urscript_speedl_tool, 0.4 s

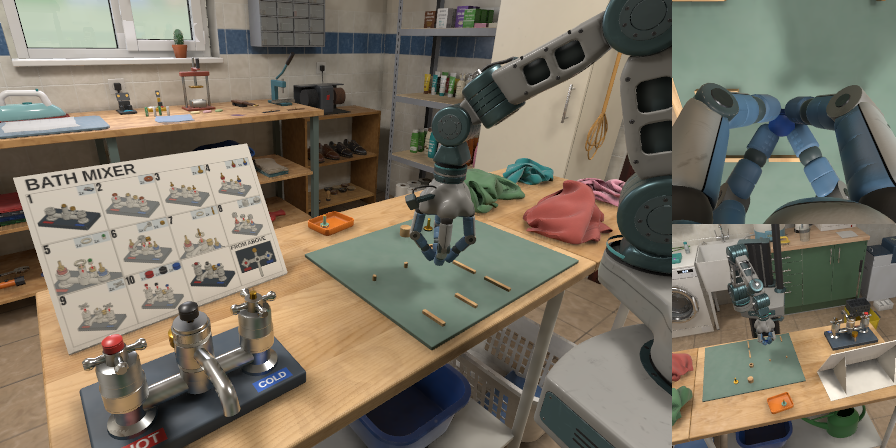R 216 394 733, 0 100 0, 15 0 99, 15, tips 0 -17 157, 15 0 156, 0 17 157, -20 0 157. Base. Camera 478, 1 41 91, 100 -2 0

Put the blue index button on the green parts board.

speedl(in_tool([-0.004, 0.003, 0.116, 0.00, 0.00, 0.00]), a=5)
rq_move(255)
set_thumb([0.000, 0.000, 0.000])
set_index([0.000, 0.000, 0.000])
set_middle([0.000, 0.000, 0.000])
set_ring([0.000, 0.000, 0.000])
set_base([0.000, 0.000, 0.000])
